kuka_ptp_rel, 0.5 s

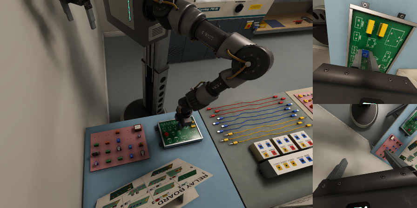R joints 161 -12 -126 107 -14 52 -157, 355 60 513, 0 0 -100, -34 94 0, 110. L joints 47 92 -116 121 -24 -28 72, 144 518 49, 0 0 -100, 47 88 0, 18. Torso joints 922. Camera 560 717 813, -43 -42 -80, -74 67 5

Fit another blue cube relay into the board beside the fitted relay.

R: PTP_REL {A1 0.08, A2 0.20, A3 -0.02, A4 0.28, A5 0.02, A6 -0.14, A7 -0.03}
L: PTP_REL {A1 -0.07, A2 -0.06, A3 -0.02, A4 0.14, A5 0.09, A6 -0.27, A7 0.09}
L: GRIP(33.0)
